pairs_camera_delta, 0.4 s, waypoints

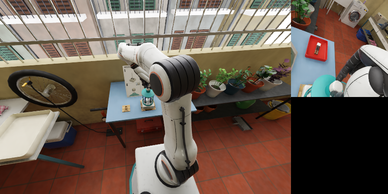R 21 -78 739, 0 64 77, 96 21 -17, 12, tips 22 43 176, 22 90 178, 9 64 89, -15 61 79, -31 59 72. Base. Head -9 49. Camera 1615, 0 -66 -75

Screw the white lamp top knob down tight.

position x=+1 y=+2 z=+1 rotation rx=-0.7 ry=+32.5 rz=+37.6 grip=-12 thumb thumb_x=+3 thumb_y=+23 thumb_z=-7 index index_x=+3 index_y=-23 index_z=-8 middle middle_x=+0 middle_y=+0 middle_z=+0 ring ring_x=+0 ring_y=+0 ring_z=+0 little little_x=+1 little_y=+0 little_z=+0 | base forward=+0 left=+0 turn_left=+0.0 | head pan=-0.1 tilt=+0.0
